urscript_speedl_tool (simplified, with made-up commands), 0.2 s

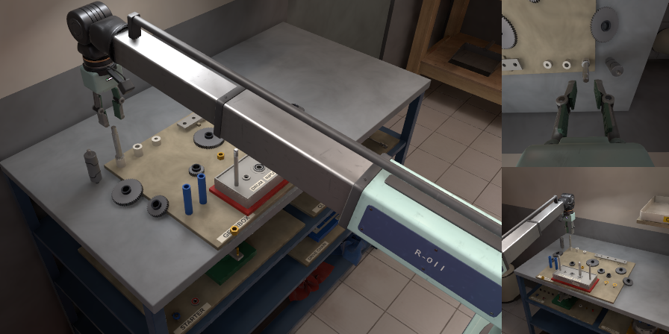R -316 664 929, 0 100 0, -66 0 -75, 30. Base. Camera 826, 1 66 75, 100 -1 0

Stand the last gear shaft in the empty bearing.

speedl(in_tool([0.005, 0.002, 0.045, 0.00, 0.00, 0.00]), a=5)
rq_move(175)
set_base([0.000, 0.000, 0.00])
